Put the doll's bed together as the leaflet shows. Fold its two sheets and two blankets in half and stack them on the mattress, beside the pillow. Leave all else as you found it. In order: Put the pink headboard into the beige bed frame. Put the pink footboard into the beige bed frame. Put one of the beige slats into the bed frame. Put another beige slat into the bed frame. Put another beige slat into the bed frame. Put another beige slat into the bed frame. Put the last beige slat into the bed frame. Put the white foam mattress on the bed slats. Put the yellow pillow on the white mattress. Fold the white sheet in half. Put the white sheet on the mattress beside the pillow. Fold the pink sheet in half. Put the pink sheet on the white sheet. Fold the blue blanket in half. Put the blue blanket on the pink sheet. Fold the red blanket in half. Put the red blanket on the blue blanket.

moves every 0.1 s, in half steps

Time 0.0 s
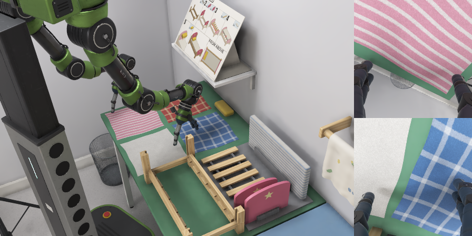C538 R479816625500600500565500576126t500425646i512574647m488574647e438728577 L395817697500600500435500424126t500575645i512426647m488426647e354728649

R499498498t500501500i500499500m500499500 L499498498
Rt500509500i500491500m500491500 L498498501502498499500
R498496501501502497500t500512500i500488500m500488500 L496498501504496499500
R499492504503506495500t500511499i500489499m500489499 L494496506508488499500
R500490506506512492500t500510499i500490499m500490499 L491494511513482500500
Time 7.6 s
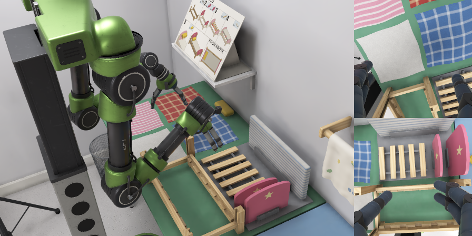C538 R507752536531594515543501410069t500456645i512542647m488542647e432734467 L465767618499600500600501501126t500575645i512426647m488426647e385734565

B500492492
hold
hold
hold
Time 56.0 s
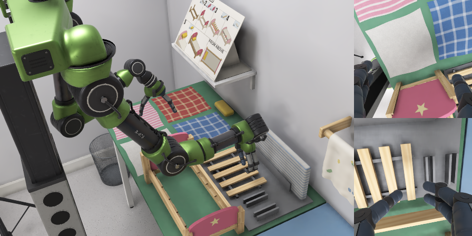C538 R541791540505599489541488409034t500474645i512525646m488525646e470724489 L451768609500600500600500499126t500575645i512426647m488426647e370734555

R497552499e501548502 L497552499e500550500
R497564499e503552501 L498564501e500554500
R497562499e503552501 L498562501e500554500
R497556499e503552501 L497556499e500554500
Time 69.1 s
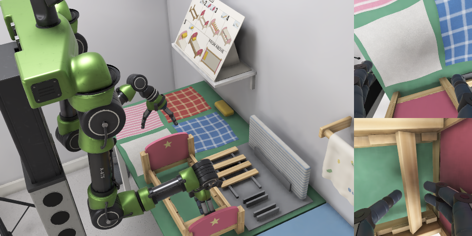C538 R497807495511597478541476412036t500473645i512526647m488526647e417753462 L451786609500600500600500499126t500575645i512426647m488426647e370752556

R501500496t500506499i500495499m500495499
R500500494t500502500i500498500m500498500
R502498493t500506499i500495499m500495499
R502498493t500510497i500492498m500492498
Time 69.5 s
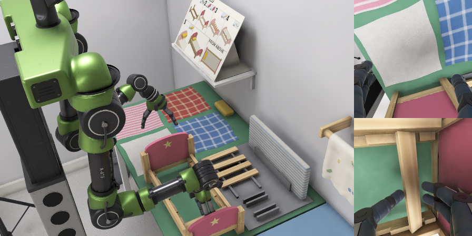C538 R497807494510597478541476412026t500478645i512521646m488521646e417753463 L451786609500600500600500499126t500575645i512426647m488426647e370752556

R502498493t500512496i500490497m500490497
R502500493t500499501i500500501m500501501
R502500493t500493503i500505502
R502500493
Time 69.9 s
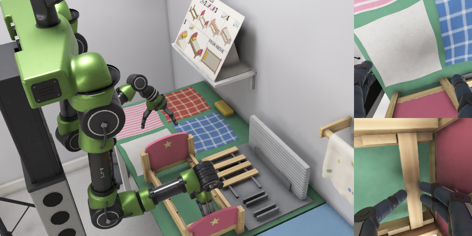C538 R498807493510597479541476412022t500480645i512519646m488519646e417753463 L451786609500600500600500499126t500575645i512426647m488426647e370752556

R500498494
hold
R499498496m500501500
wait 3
R502494506t500495500i500505500m500505500
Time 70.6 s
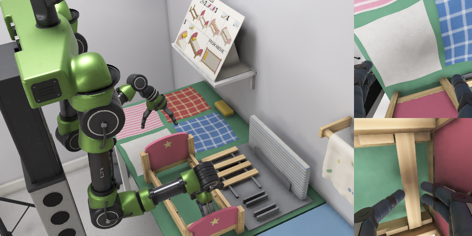C538 R498807492511597478541476412026t500478646i512521647m488521646e417753463 L451786609500600500600500499126t500575645i512426647m488426647e370752556

R504486513501500502500t500494500
R512474530503500501500t500496500
R521468544505500503500t500499500m500501500
R531468563508500504500
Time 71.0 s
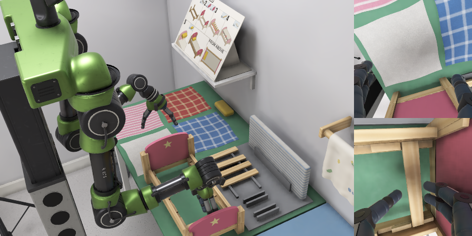C538 R500803496510597479541477412036t500473646i512526647m488525647e421754464 L451786609500600500600500499126t500575645i512426647m488426647e370752556

R541476579510500505500
R548482589513500506500
R554490594515500508500
R555494598515500508500
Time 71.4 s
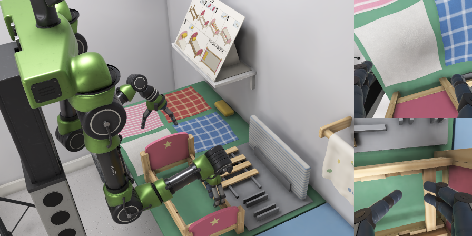C538 R508800511506599486542484410035t500473646i512526647m488525647e433754468 L451786609500600500600500499126t500575645i512426647m488426647e370752556

R557496597517500507500
R555496598517500507500
R555500596517500507500
R554506594515500506500
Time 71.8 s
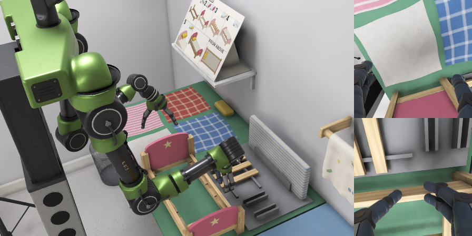C538 R518800527502600494542494409035t500473646i512526647m488525647e447752476 L451786609500600500600500499126t500575645i512426647m488426647e370752556

R555516591512500504500
R556530587
R555540583
R550544576
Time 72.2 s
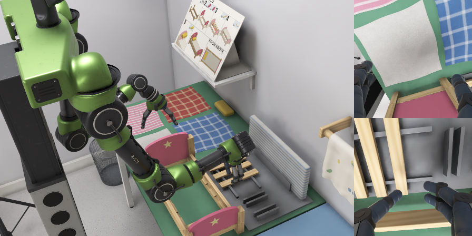C538 R527805542499600499542499409035t500473646i512526647m488525647e460748484 L451786609500600500600500499126t500575645i512426647m488426647e370752556

R545542565
R533534548
R523522530
R511512515
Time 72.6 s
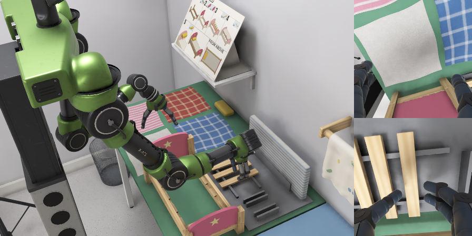C538 R534811552499600499542500409035t500473646i512526647m488525647e469743491 L451786609500600500600500499126t500575645i512426647m488426647e370752555

R504504507
hold
hold
hold
R499508498
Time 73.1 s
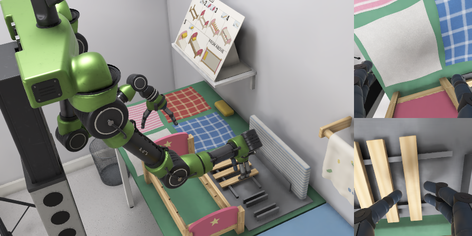C538 R535812553500600500542500409035t500473646i512526647m488525647e470742492 L451786609500600500600500499126t500575645i512426647m488426647e370752555

R499520498
R499532498502500499500
R497536499
R497532499
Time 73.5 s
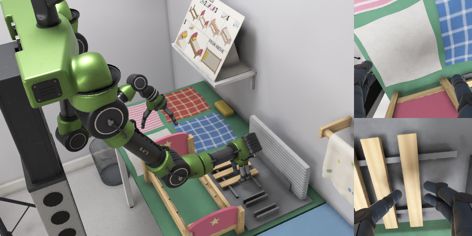C538 R535816553500600500542500409035t500473646i512526647m488525647e471741492 L451786609500600500600500499126t500575645i512426647m488426647e370752555

R500522500
R499512498
hold
hold
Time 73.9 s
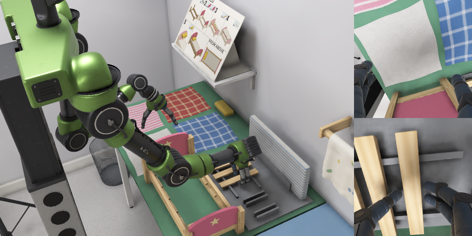C538 R535819553500600500542500409035t500473646i512526647m488525647e471741493 L451786609500600500600500499126t500575645i512426647m488426647e370752555

R497500499
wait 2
Rt500505500i500495500m500495500
hold
Rt500505500i500495500m500495500
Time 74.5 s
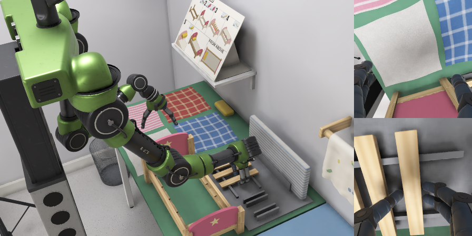C538 R535820553500600500542500409029t500477646i512523647m488522647e471741493 L451786609500600500600500499126t500575645i512426647m488426647e370752555

Rt500505500i500495500m500495500
Rt500501500i500495500m500498500
Rt500503499i500498499
Rt500507497i500496498m500495498
